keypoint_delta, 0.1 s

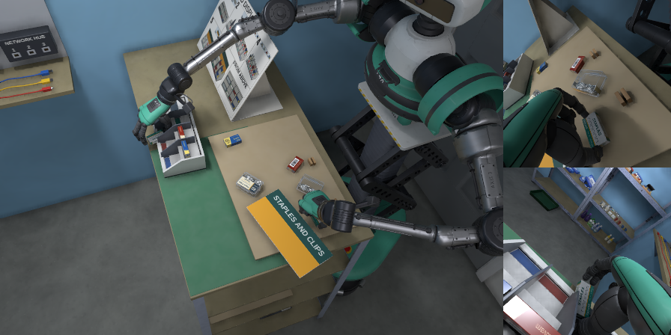R -276 1021 826, -4 100 -2, -87 -4 -48, 61, tips 15 9 124, 24 85 126, 6 85 125, -10 40 66, -21 39 60. L 210 1038 556, 0 100 1, 38 1 -93, 31, tips 15 -15 124, 15 -77 125, 7 -45 63, -11 -43 56, -22 -42 51. Base. Camera 1926, 2 82 57, 100 -3 0

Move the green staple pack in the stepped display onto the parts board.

R501501500492500497508502506t500505500i500496500m500495500r500500500l500500500 L500500500494500514505500486t501486498i501514498m500500500r500500500l500500500 B500500500
